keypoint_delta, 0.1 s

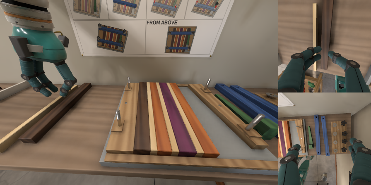R 399 -42 181, 1 97 25, 100 0 -5, 126, tips 0 -75 146, 12 74 147, -12 74 147. L -229 136 218, -21 98 2, 98 21 -5, 17, tips 0 18 145, 12 -16 147, -12 -16 146. Base. Head 9 33. Camera 210, 0 55 84, 100 0 0

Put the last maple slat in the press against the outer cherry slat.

R499499500501500500501499500t500500500i500500500m500500500 L449505503529501497519508499t500500500i500500500m500500501 B500500500 E500500
